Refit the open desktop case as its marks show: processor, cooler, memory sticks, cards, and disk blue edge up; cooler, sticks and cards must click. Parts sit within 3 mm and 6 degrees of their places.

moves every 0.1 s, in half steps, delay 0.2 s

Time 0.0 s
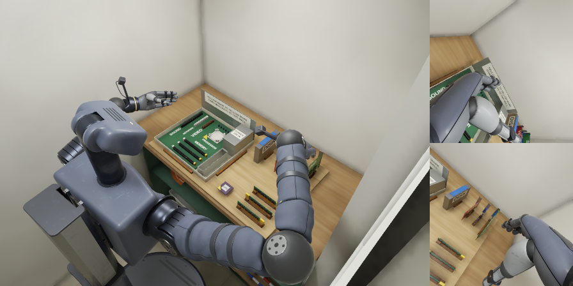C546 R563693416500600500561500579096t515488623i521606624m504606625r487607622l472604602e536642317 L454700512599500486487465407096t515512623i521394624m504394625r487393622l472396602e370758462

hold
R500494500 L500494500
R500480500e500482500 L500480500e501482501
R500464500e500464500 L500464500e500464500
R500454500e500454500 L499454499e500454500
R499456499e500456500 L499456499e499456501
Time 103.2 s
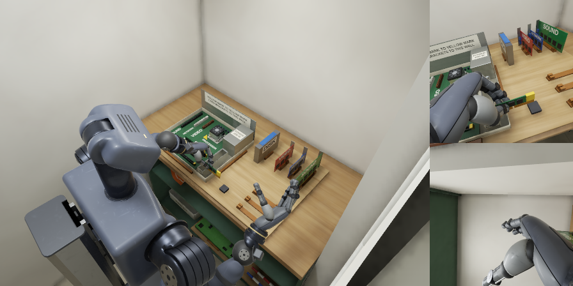C546 R546687391495432573599505512096t515488623i521606624m504606625r487607622l472604602e471755307 L489744462536590474434504425000t516460623i524446625m507446625r490457556l478459551e376724468

L433500569504496498500
L442502563
L448508557501498498500e451438484
L451520552501496498500
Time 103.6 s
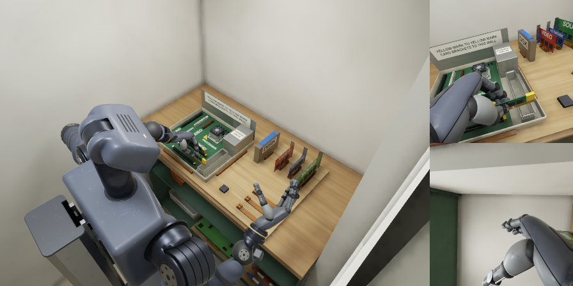C546 R546687391495432573599505512096t515488623i521606624m504606625r487607622l472604602e471755307 L474744478538589477437507423000t516460623i524446625m507446625r490457556l478459551e357701469

L456532543
L468538532
L481532519t507453465
hold
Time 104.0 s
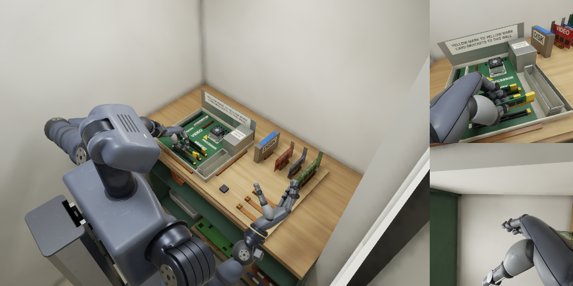C546 R546687391495432573599505512096t515488623i521606624m504606625r487607622l472604602e471755307 L464749488539589477438508422000t516460623i524446625m507446625r490457556l478459551e351699463

hold
hold
hold
L500508500506504499500
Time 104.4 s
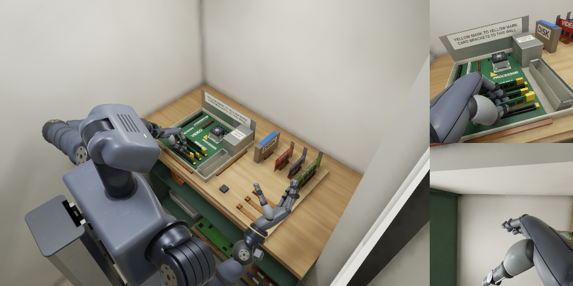C546 R546687391495432573599505512096t515488623i521606624m504606625r487607622l472604602e471755307 L463752489539589477438508422000t516460623i524446625m507446625r490457556l478459551e351700463

L498516499508508498500
L498516499507508500500
L498514499504506500500
L500512500503502499500
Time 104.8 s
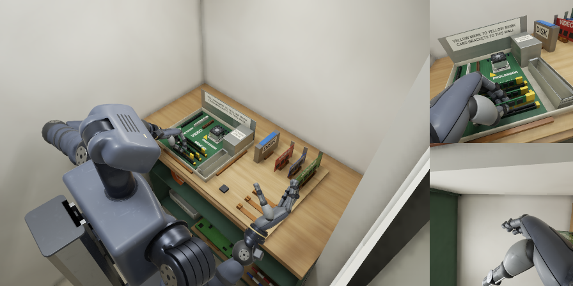C546 R546687391495432573599505512096t515488623i521606624m504606625r487607622l472604602e471755307 L463754489539590479435511425000t516460623i524446625m507446625r490457556l478459551e351700462

L500512500
hold
L500504500
hold
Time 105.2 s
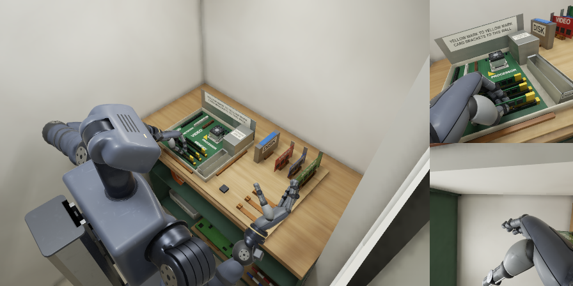C546 R546687390495432573599505512096t515488623i521606624m504606625r487607622l472604602e471755307 L463756489539590480434513426000t516460623i524446625m507446625r490457556l478459551e351701462

hold
L498510499
L497516498
L495522497t506453466
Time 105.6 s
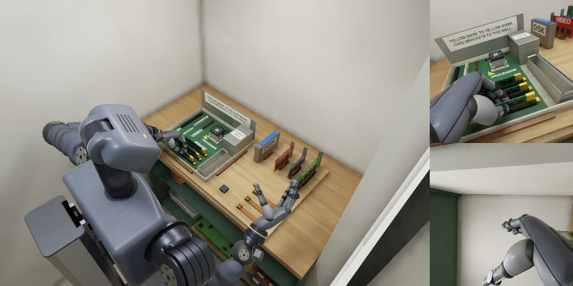C546 R546687390495432573599505512096t515488623i521606624m504606625r487607622l472604602e471755307 L463757489539590481434513426000t516460623i524446625m507446625r490457556l478459551e351701462

L495526497
L495530497
L496530495
L494528494t508452463i492529483
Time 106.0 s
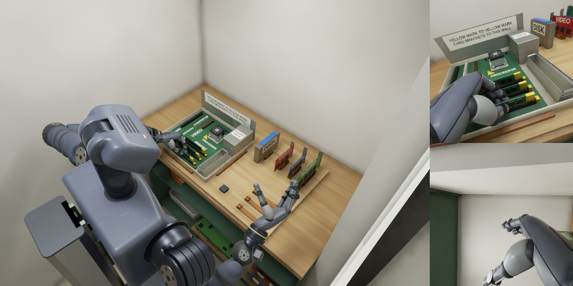C546 R546687390495432573599505512096t515488623i521606624m504606625r487607622l472604602e471755307 L463758489540590481434514426000t516460623i524446625m507446625r490457556l478459551e351703461

hold
hold
L496528495
hold
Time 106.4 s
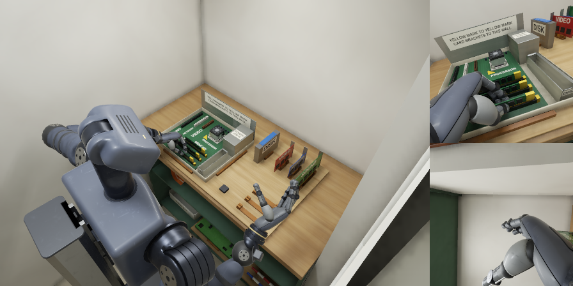C546 R546687390495431573599505512096t515488623i521606624m504606625r487607622l472604602e471755307 L462759489541589482434515426000t517459623i524446626m507445625r490457556l478459551e351703461

hold
L497516498t505460475i494523488m497522487
L498506499t501485494i498508497m499508496
L500502500t500501500i500499500m500499500
L500498500t500502500i500498500m500498500
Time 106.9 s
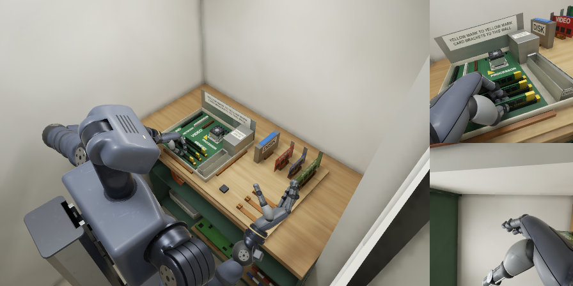C546 R546687390495432573599505512096t515488623i521606624m504606625r487607622l472604602e471755307 L462759489540590481434514426000t517459623i524446626m507445625r490457556l478459551e351702461

L499496497t500503500i500497500m500497500
L499496497t500503499i500496499m500497499
Lt499504500i500496499m499496499r500502504l500500503
Lt499503501m499498500l500501503
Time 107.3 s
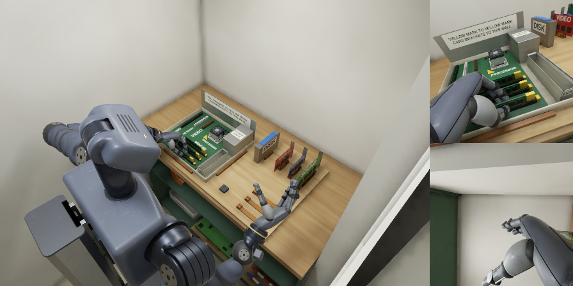C546 R546687391495432573599505512096t515488623i521606624m504606625r487607622l472604602e471755307 L462758489539590480434512426006t517463623i524442626m507442626r490457556l478459551e351702461

Lr500502507l501502506
Lt499501501i499500500r500500504l501501504
L500496500r500500502l500500503
L500476500r500500502l500500502
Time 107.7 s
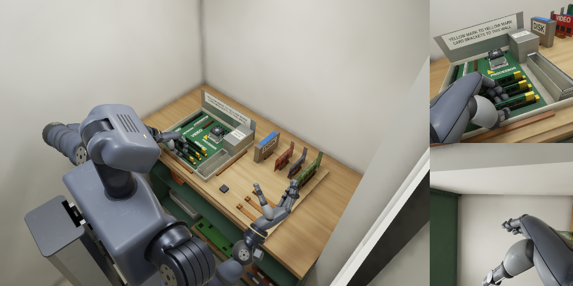C546 R546687391495432573599505512096t515488623i521606624m504606625r487607622l472604602e471755307 L462758489539590480434512426012t516466624i524439625m506439625r490459561l478460555e351702461

L501454498r500500502
L501432498
L504422498500502500500r500500502l501500501
L503446499e498498499
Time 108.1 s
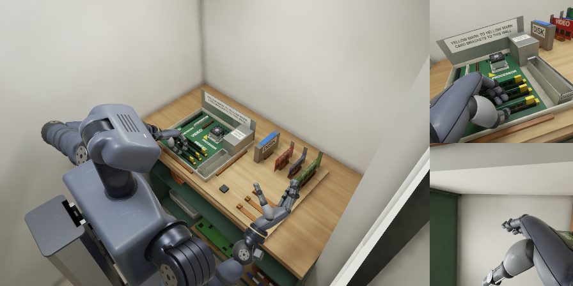C546 R546687391495432573599505512096t515488623i521606624m504606625r487607622l472604602e471755307 L462751489539590480434512426012t515467624i523439625m506439626r490459564l478460558e350698462

Le503532488
L502498501500500500500r500501501l500501501e506556480
Le508562476
Le511562474
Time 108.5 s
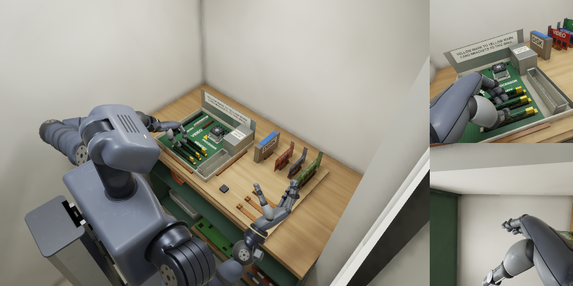C546 R546687391495432573599505512096t515488623i521606624m504606625r487607622l472604602e471755307 L463742489539590480434512426012t515467624i523439625m506439626r490459566l479460559e350703460

Le515564472
L523494493507508500500t500503500i500497500m500497499e526542500
L563480483518524502500e546504550
L589476478526534504500t500503500m500497500e564488578
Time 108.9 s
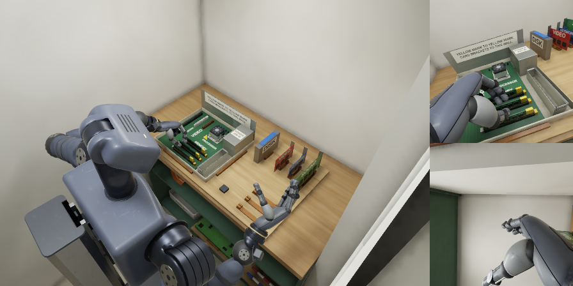C546 R546687391495432573599505512096t515488623i521606624m504606625r487607622l472604602e471755307 L463742489539590480433513427012t515467624i523439625m506439626r490460566l478461560e354715456

L597484478528536504500e584520562
L598492476528536504500e598550543
L604494473528538504500e610552536
L608494471531542503500e616540533
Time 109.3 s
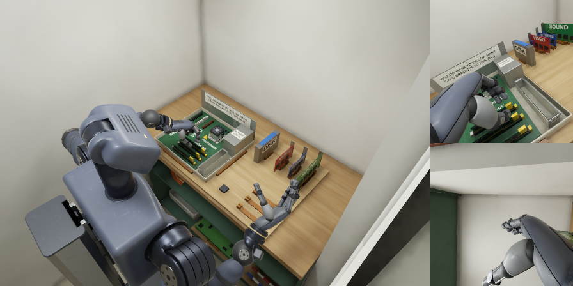C546 R546687391495432573599505512096t515488623i521606624m504606625r487607622l472604602e471755306 L482738484532594489417522448019t515470624i523436625m506436625r490460566l478461560e371719469

L611494470531542503500
L611494470531542503500
L611494470531542503500
L608494471531542503500
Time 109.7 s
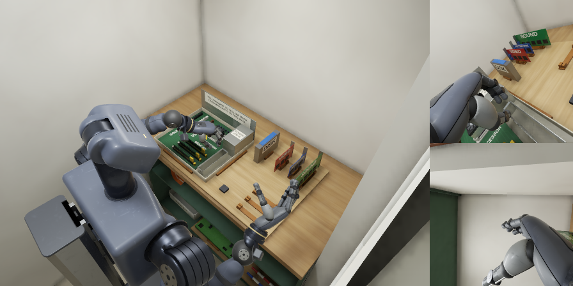C546 R546687391495432573599505512096t515488623i521606624m504606625r487607622l472604602e471755307 L504737479527596501406527481019t515470624i523436625m506436625r490460566l478461560e396726475

L608494471531540503500
L608496471532540501500
L608496471532542501500
L608496471529542502500
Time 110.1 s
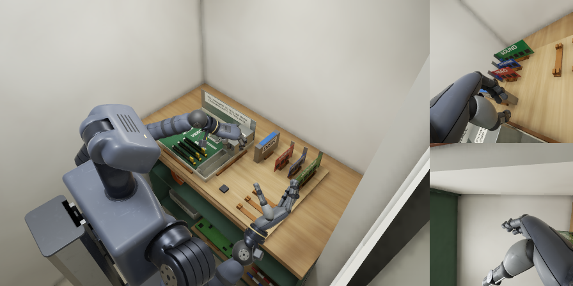C546 R546687391495432573599505512096t515488623i521606624m504606625r487607622l472604602e471755307 L528736473527595515405524517019t515470624i523436625m506436625r490460566l478461560e421724477

L607496473529540502500
L607498473529540502500
L607500473528538504500
L601506474524532503500e597454466
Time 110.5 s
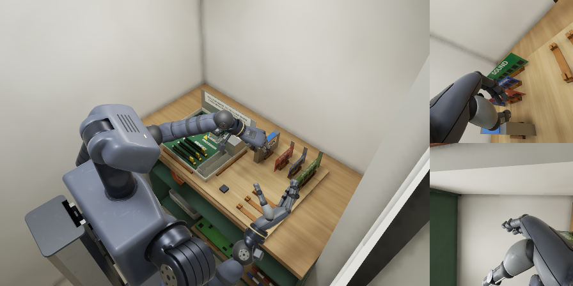C546 R546687391495432573599505512096t515488623i521606624m504606625r487607622l472604602e471755307 L551735468531591528415514550019t515470624i523436625m506436625r490460566l478461560e445717475

L581516480514520500500e572466467
L553520486506508499500
L524514496501502498500
hold
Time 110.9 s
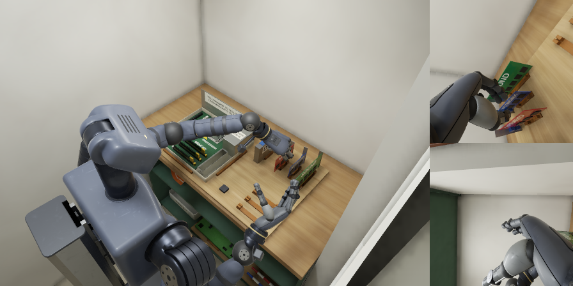C546 R546687390495432573599505512096t515488623i521606624m504606625r487607622l472604602e471755307 L571737463536587535426503567019t515470624i523436625m506436625r490460566l478461560e461709468

hold
hold
B502500499
B511500494
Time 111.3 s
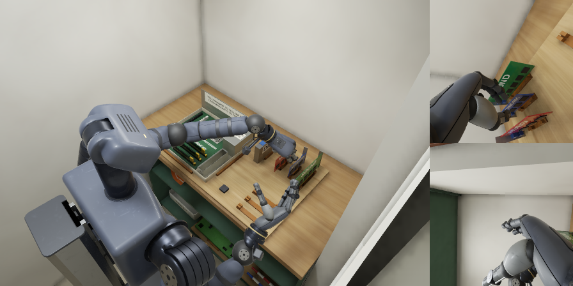C546 R546687391495432573599505512096t515488623i521606624m504606625r487607622l472604602e471755307 L572738463536586535427504568019t515470624i523436625m506436625r490460566l478461560e461709467

B522500487
B528500483
B521500485
L501502498
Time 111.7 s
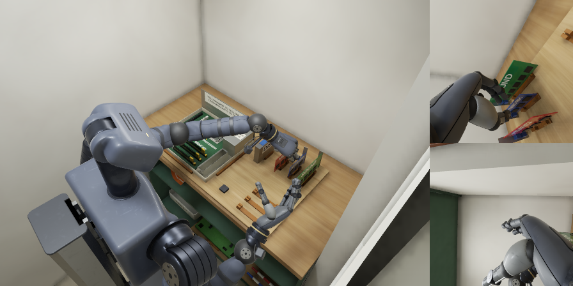C546 R550687392496432573599505510096t515488623i521606624m504606625r487607622l472604602e475755311 L578737464537586534428504569019t515470624i523436625m506436625r490460566l478461560e470709472

hold
hold
hold
hold
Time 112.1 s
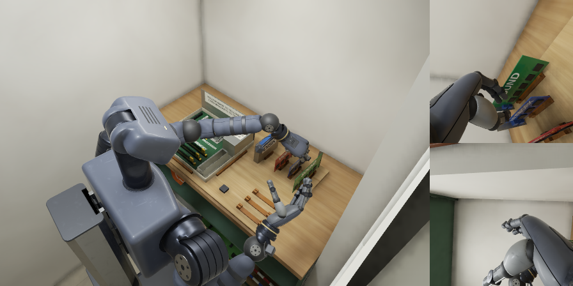C546 R555687392498431573600505508096t515488623i521606624m504606625r487607622l472604602e476755312 L584737462538586533429504571019t515470624i523436625m506436625r490460566l478461560e474709472

hold
hold
hold
hold
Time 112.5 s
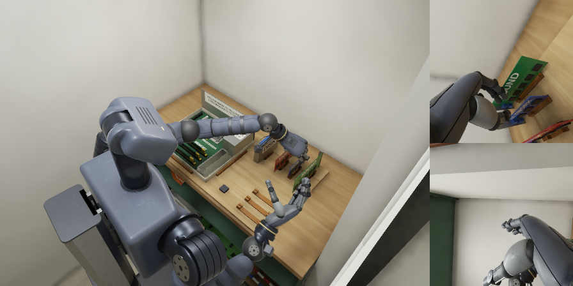C546 R555687393498432573600505508096t515488623i521606624m504606625r487607622l472604602e476755312 L584738464537587533429504570019t515470624i523436625m506436625r490460566l478461560e473709472

hold
L505518507
L509532512
L511538513
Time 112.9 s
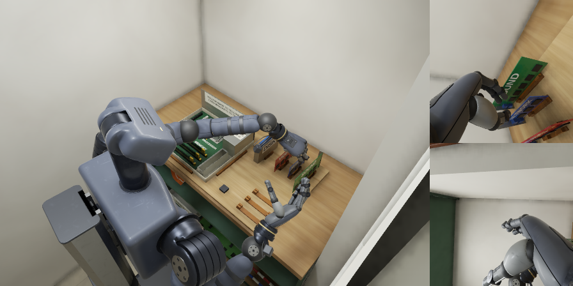C546 R555687393497432573600505508096t515488623i521606624m504606625r487607622l472604602e476755312 L584738464538586533429504570019t515470624i523436625m506436625r490460566l478461560e473710472

L509536512
L505534507
L502528504
L500524500
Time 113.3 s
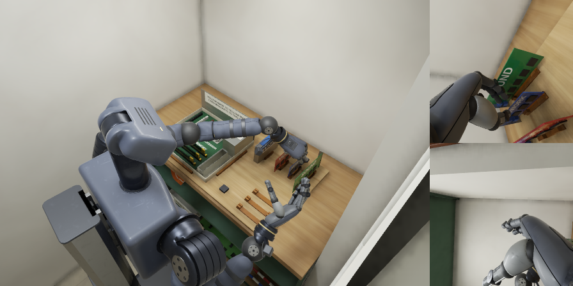C546 R555687393497432573600505508096t515488623i521606624m504606625r487607622l472604602e476755312 L586746466537587533429504570019t515470624i523436625m506436625r490460566l478461560e474712470

L500522500
L500516500
hold
hold
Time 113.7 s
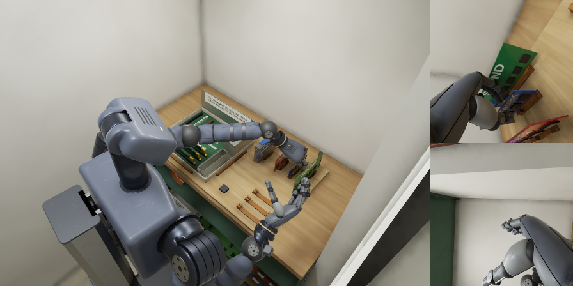C546 R555687393497432573600505508096t515488623i521606624m504606625r487607622l472604602e476755312 L586751467538587533429504570019t515470624i523436625m506436625r490460566l478461560e474713469

Lt500496500i500503500m500504500
Lt500495500m500505500
Li500503500m500505500
Lt500496500i500504500m500505500
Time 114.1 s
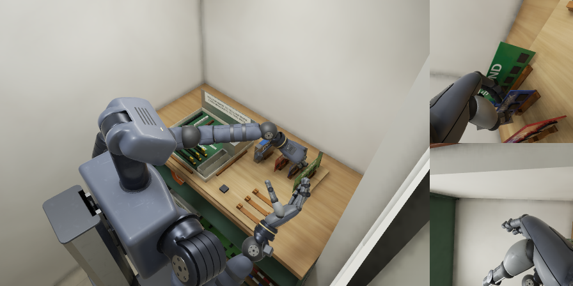C546 R555687393497432573600505508096t515488623i521606624m504606625r487607622l472604602e476755312 L586752466538587533429504570016t515469624i523437625m506438625r490460566l478461560e474714469

Lt500496500m500505500
Li500504500m500505500
Lt500496500i500504500m500505500
Lt500496500i500504500m500505500
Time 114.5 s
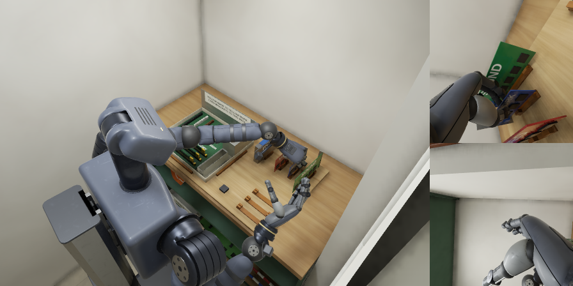C546 R555687393497432573600505508096t515488623i521606624m504606625r487607622l472604602e476755312 L586752467538587533429504570005t515463624i523442625m506444626r490460566l478461560e474714469

Lt500496500i500504500m500501499
Lt500501500i500504500m500500499
Lt500498499i500501500m500503499
Lt503476490i498509496m499513494r500500498l501499498
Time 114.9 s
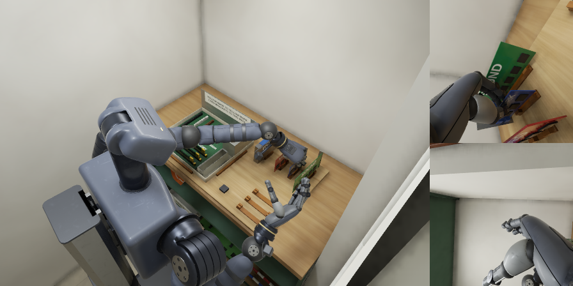C546 R555687393497432573600505508096t515488623i521606624m504606625r487607622l472604602e476755312 L586751467538586533429504570000t515461625i524446625m506446626r490460566l478461560e474714469

Lt506457474i495519489m498523486r500500497
Lt510447459i494526484m497528479l501499497
Lr500500497
Lt510450460r500500497l501500498
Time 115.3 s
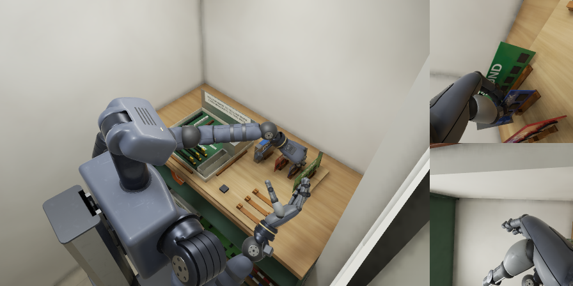C546 R555687393497432573600505508096t515488623i521606624m504606625r487607622l472604602e476755312 L586752467538586533429504570000t515458624i524448624m506448625r490460564l479461558e474714469

Lm497528479l500500498
Lr500500497l500500498
hold
L498496499r500499497l500499498
L497478498
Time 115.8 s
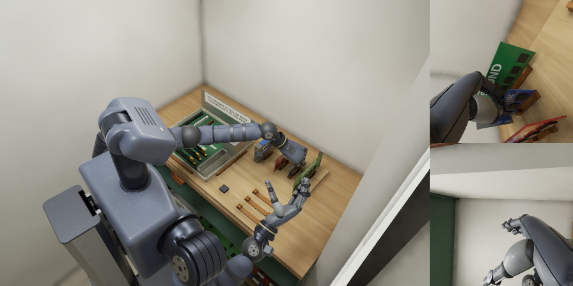C546 R555687393497432573600505508096t515488623i521606624m504606625r487607622l472604602e476755312 L586752466538587533429504571000t515458623i523448624m506448625r490460560l479460555e474714469

L495456497
L488430493t509451461r500499498l500499498
L480414486
L471404486
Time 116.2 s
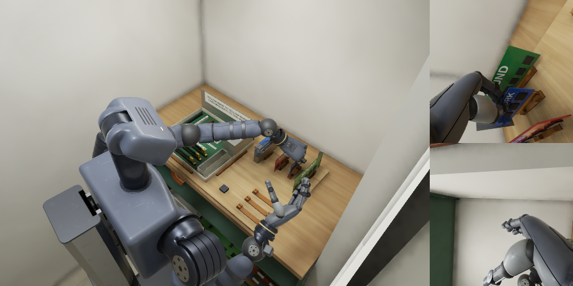C546 R555687393497432573600505508096t515488623i521606624m504606625r487607622l472604602e476755312 L585743466538587533429504570000t515457623i523447625m506448625r490459558l478459553e473711471

L461408491i494526484r500499499
L440430512498502499500
L422458531497504498500
L409482547497504498500e417508552
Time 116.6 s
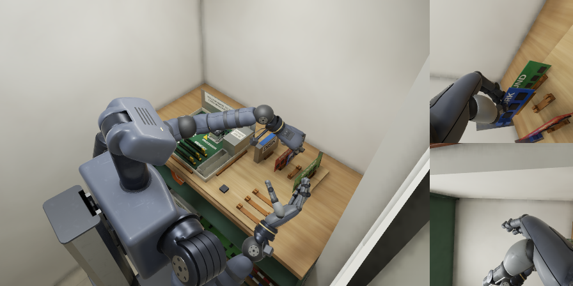C546 R555687392497432573600505508096t515488623i521606624m504606625r487607622l472604602e476755312 L576725465538586533429504571000t515457623i523447625m506448625r490458556l478458551e468707478

L406496552497504498500e408510548
L405502554497506498500
L406502554497506498500
L408502555497504498500
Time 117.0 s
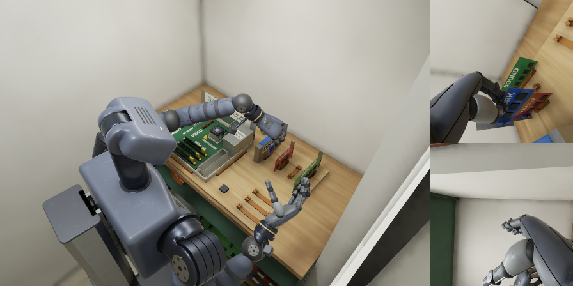C546 R555687393497432573600505508096t515488623i521606624m504606625r487607622l472604602e476755312 L556722475541586530432507573000t515457623i523447625m506448625r490458556l478458551e449709488

L409502558498504499500
L411502562498504499500
L414502566
L417502568497502501500
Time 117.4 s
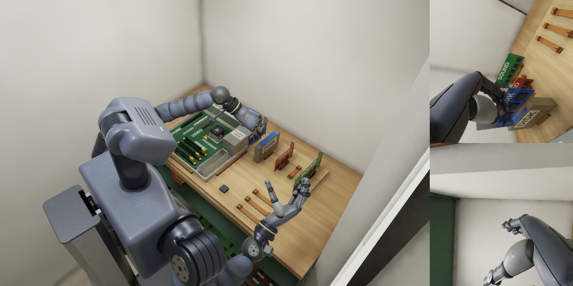C546 R555687393497432573600505508096t515488623i521606624m504606625r487607622l472604602e476755312 L537722487544586527434510575000t515457623i523447625m506448625r490458556l478458551e429710493

L419500569
L421500572
L424500576500500500500
L426500577
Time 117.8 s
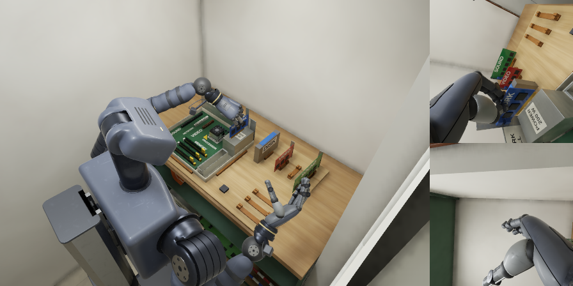C546 R555687393497432573600505508096t515488623i521606624m504606625r487607622l472604602e476755312 L519723502544586526435510575000t515457623i523447625m506448625r490458556l478458551e412707494

L427500575
L427500575
L427500575e460476498
L427498575
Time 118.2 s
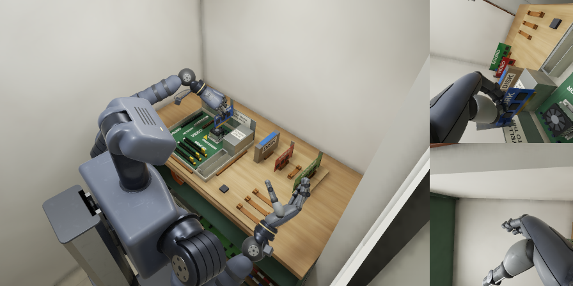C546 R555687393497432573600505508096t515488623i521606624m504606625r487607622l472604602e476755312 L503723518544586526435511576000t515457623i523447625m506448625r490458556l478458551e401704494

L426500577
L427506575
L431512571
L449530556
